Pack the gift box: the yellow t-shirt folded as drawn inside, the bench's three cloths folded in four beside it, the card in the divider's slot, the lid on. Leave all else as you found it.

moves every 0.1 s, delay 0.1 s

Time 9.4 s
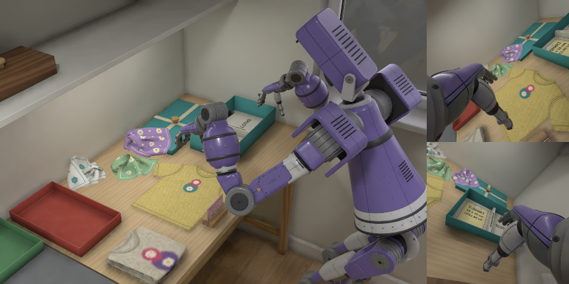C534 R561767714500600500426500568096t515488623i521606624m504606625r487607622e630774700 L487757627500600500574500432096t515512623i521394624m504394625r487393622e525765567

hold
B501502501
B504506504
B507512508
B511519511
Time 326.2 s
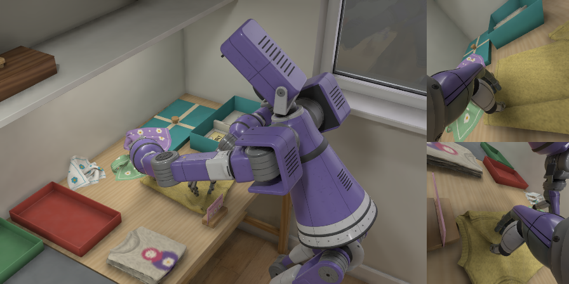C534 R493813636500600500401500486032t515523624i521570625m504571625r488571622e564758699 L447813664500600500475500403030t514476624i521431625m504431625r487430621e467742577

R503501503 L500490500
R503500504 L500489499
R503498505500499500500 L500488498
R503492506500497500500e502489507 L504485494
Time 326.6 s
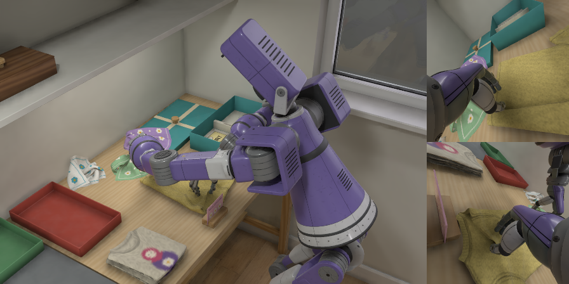C534 R494814637500600499401500486032t515523624i521570625m504571625r488571622e566758700 L447809664500600500476500403030t514476624i521431625m504431625r487430621e466740576

R503484507500495500500 L508482488
R503479509500494500500 L514483482
R504477512500494500500 L519484479
R507479522500493500500 L525488479500501499500e493485472
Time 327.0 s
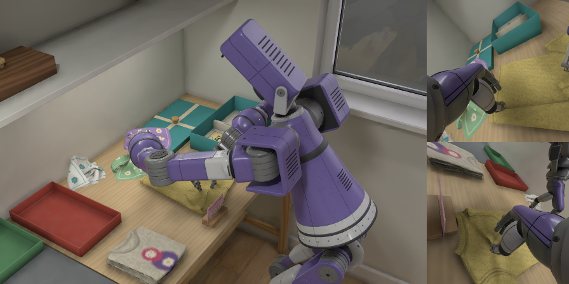C534 R495810640500600500402500482032t515523624i521570625m504571625r488571622e568752704 L449803660499600500476500403030t514476624i521431625m504431625r487430621e463735568

R509481533500492500500 L529490480500502499500e495485475
R511484544500491500500 L534493479e496486476
R511486551500491499500 L537494477500501500500e498490475
R508488552500491499500 L539496475500502500500e499492476
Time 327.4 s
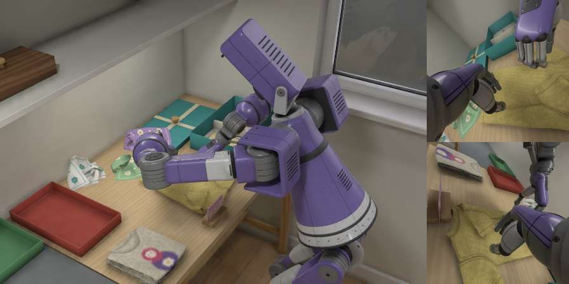C534 R499800653500600500405500469032t515523624i521570625m504571625r488571622e578741710 L462797651499600501474500403030t514476624i521431625m504431625r487430621e461729557

R501489547500491500500 L537495477e500492480
R492495538500491500500 L535499481499502499500
R482498530500491500500 L533500488
R471502526500491500500 L538503500499502499500
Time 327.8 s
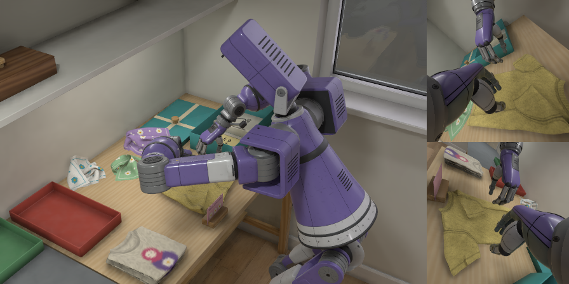C534 R500796672500600500410500457032t515523624i521570625m504571625r488571622e587732713 L477796641499600501472500404030t514476624i521431625m504431625r487430621e461726548

R463504527500491500500 L543504511
R461507527500491500500 L547506522500502500500
R462507526500491500500 L546507528
R469508521501491500500 L539508529500501500500e505513542
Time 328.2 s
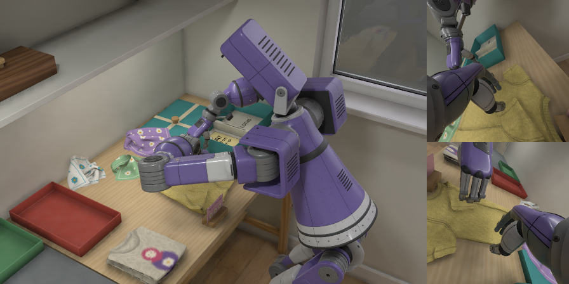C534 R486798683500600499416500446032t515523624i521570625m504571625r488571622e576734712 L495798645499600500470500405030t514476624i521431625m504431625r487430621e461729555

R476509515501492501500 L531509529499501500500
R481511510500494502500e479507491 L527510530
R485512507499496502500 L525512531499500500500
R487514505499497502500 L522514529498500501500
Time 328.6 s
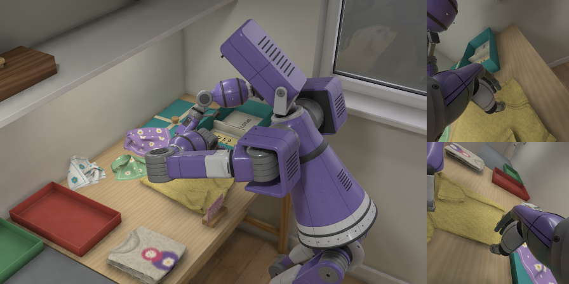C534 R475801690500600499423499437032t515523624i521570625m504571625r488571622e564738708 L509801657499600499469498405030t514476624i521431625m504431625r487430621e464735572

R489516503499497502500 L519515526498500501500
R492515502499497502500 L513514518499500501500
R495515500499497501500 L508515510499500500500
R498516500 L503516505
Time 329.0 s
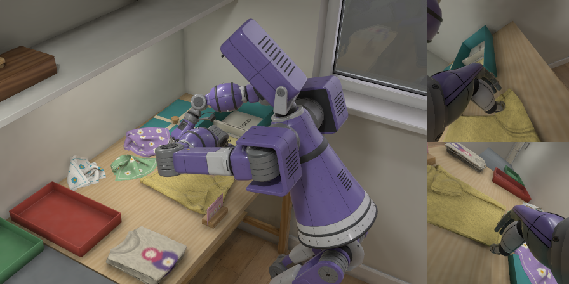C534 R470807692497600497426495433032t515523624i521570625m504571625r488571622e558742704 L517807668498600496469495405030t514476624i521431625m504431625r487430621e470740586

R499515500 L501516502
R500515500 L501514501
R499513500 L500513500
R499511500 L500511500e502503502
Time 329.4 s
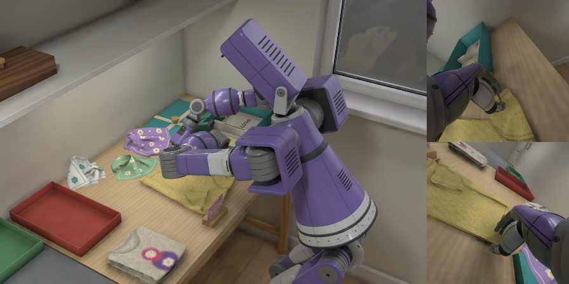C534 R469813692497600496427495432032t515523624i521570625m504571625r488571622e556746701 L518813669499600495469495405030t514476624i521431625m504431625r487430621e472744587

R500507500 L500508500
R500504500 L500504501
Li500499501
hold
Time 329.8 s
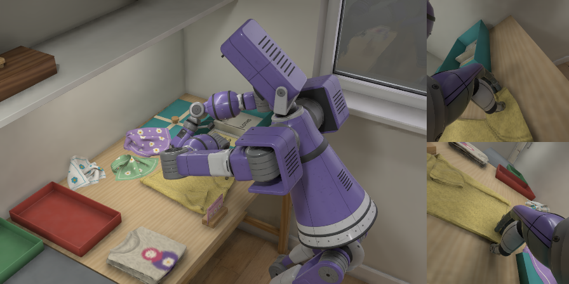C534 R469816692497600496427495432032t515523624i521570625m504571625r488571622e555748700 L518816669499600496469495405029t514476624i521432625m504431625r487430621e472745588

Li500498501
Rt500502500i500497500m500498500r500497500 Lt501498501i500500501m500502501r500503500
R500503499t500505500i500495500m500496500r500495500 L499502498t501496500i500504500m500504500r500505500
R499503498i500495500r500495500 L498502497m500505500
R498503497501500500500i500494500m500496500r500495500 L498503496500500500500t500495500i500506500m500506500r500505500
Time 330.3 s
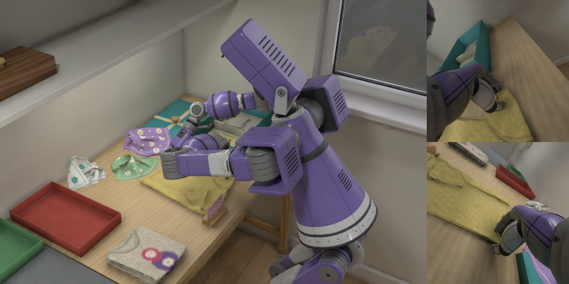C534 R469816692497600496427495432031t515523624i521569626m504570625r488569622e555748700 L518816669499600496469496405027t515475624i521433625m504432625r487432621e472745588

R497503497t500506500i500494500m500496501r500495500 L498503496i500505500m500505500r500505500
R497503497i500494500m500496501r500495500 L498502496500500500500t500496500i500505500m500505500r500505500
R497503497500500499500t500506500i500494500m500495500r500495500 L498503496t500495500i500506500m500505500r500505500
R498503497t500506500i500494500m500494500r500495500 L498502496500500500500t500496500i500506500m500505500r500505500
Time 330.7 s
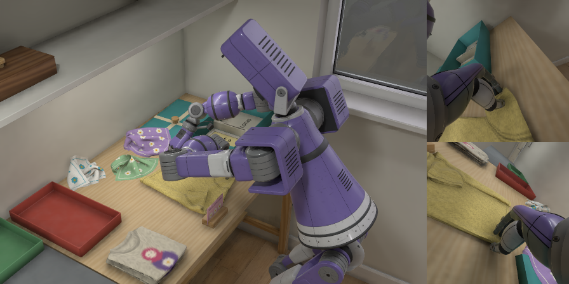C534 R468816691497600498427496432021t515526625i521561626m504564626r488562622e554747700 L517816668499600497469497405015t515469624i521438626m504439625r487439622e472745586

R498503497t500507500i500493500m500495500r500495500 L498502496501500500500t500496500i500506500m500505500r500505500
R498503498t500506500i500494500m500495500r500495500 L498502496t500495500i500507499m500505500r500505500
R498503498501500499500t500507499i500493499m500495500r500495500 L498502496t499495500i500507499m500505500r500505500
R499503498t500507499i500493498m500495500r500495500 L498502496500500500500t499496500i500507499m500506500r500505500
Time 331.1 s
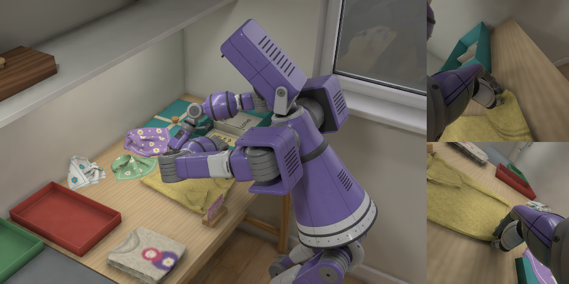C534 R467816690498600498427497432007t515533625i521554626m504557625r488555622e553747699 L517816667499600498469498405004t516464624i521444626m504445626r487445622e471745584

R499502498t500506500m500495500r500495500 Lt499495500i500506499m500506499r500505500
Rt500506500m500495500r500495500 L499502497t499494500i500507498m500506499r500505500
Rt500502499m500495500 L499503498500500500500t500490497i499507498m500505498
Rt500510497m500498499 Lt502478491i498515494m501509495
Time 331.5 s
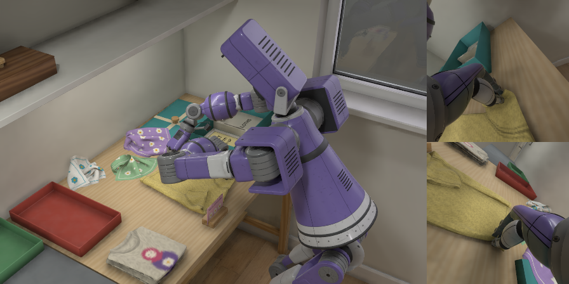C534 R466816689498600499426498432000t515535626i521550625m504552626r487549622e552747699 L517816666499600499469498405000t516462626i522447626m504449627r487451622e471745583

Rt502523492i498490496m500495497 Lt503466483i497522490m501512493
Rt504535485i498484492m501492495 Lt504464482i497523489m502513493
Rt504537482i498481491m501491495 Lm502511494
hold
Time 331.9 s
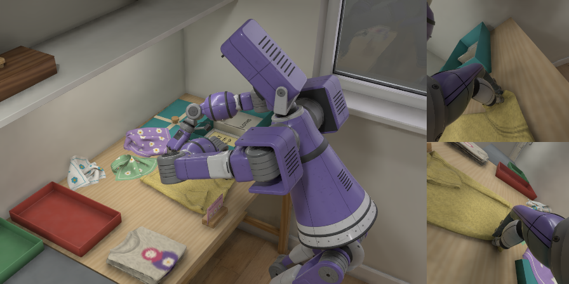C534 R466816689498600499426498432000t514537625i520550625m504550625r488547622e552747699 L517816666499600499469499405000t515461625i522448626m502452625r487453622e471746583

hold
R500500499500500499500 L499497498m503510495
R499496498 L498491496500501500500
R499492497 L495485494
R498489497501500499500 L494481492501502499500
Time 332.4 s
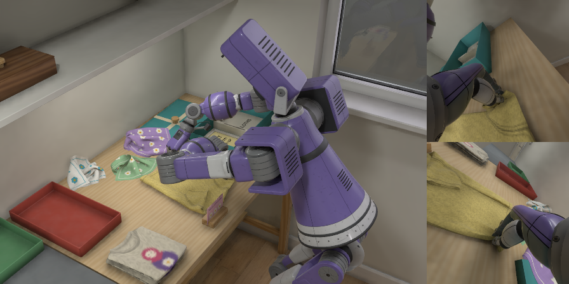C534 R466816689499600499426498432000t515538625i521550626m505550625r488547622e552747699 L516815665499600498469498405000t516461625i522448626m502452625r487453622e470745582

R497489497e497490502 L493480490501502499500
R496490496 L492481489501502499500
R496492496 L490484487502503499500
R496493494 L488486485503503499500
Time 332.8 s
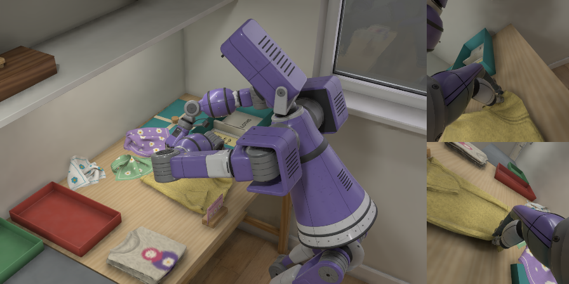C534 R465812688500600500426500432000t515539625i521551626m505550625r488547622e551743700 L514808662500600500466500406000t516461625i522448626m503452626r487453622e466739577

R495493493 L486488483503503499500
R494494492 L485489482503503499500e492486476
R493495492 L484492481503503498500e493486474
R493497492 L484494481503503498500e494489473
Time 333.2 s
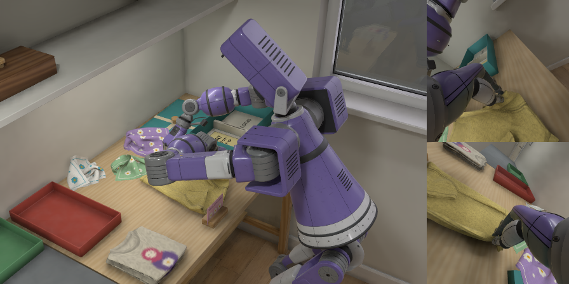C534 R463809685500600500426500432000t515539625i521551626m505550625r488547622e550742699 L509802656501600504462504407000t516461625i522448626m503452626r487453622e463734567

R493499492 L483498480504503498500e496492472
R494501491 L484501480504503498500
R493501492 L484504480505503497500
R493503492 L484507480505504497500
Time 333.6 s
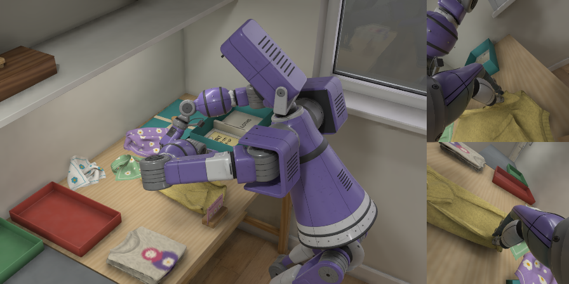C534 R461808682500600499426500432000t515539625i521551626m505550625r488547622e547742698 L502800648504599510459511410000t516461625i522448626m503452626r487453622e461730556

R493504492 L483509481505504497500
R494505492 L484510482505503498500
R495506493 L486513483504503498500
R495506493 L487514484503503498500
